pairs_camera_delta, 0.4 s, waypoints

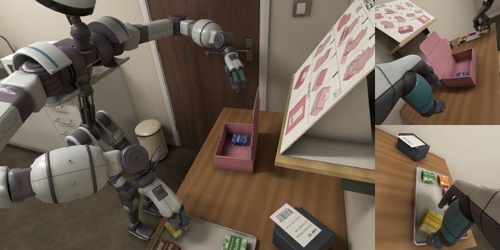R -39 312 763, 17 80 58, 62 37 -69, 50, tips 21 10 153, 21 106 155, 8 54 93. L 242 -183 1147, 23 91 35, -21 -31 93, 36, tips 21 -30 153, 30 -87 155, 5 -86 154. Base. Camera 1576, -16 -80 -58

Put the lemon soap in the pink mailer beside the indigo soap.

R: position x=+4 y=+17 z=+12 rotation rx=-0.1 ry=+0.0 rz=-0.1 grip=-1 thumb thumb_x=+0 thumb_y=+0 thumb_z=+0 index index_x=+0 index_y=+1 index_z=+0 middle middle_x=+0 middle_y=+0 middle_z=+0 | L: position x=+0 y=+0 z=+0 rotation rx=+0.1 ry=+0.1 rz=+0.0 grip=+1 thumb thumb_x=-1 thumb_y=+1 thumb_z=+0 middle middle_x=+0 middle_y=+1 middle_z=+0 | base forward=+0 left=+0 turn_left=+0.0
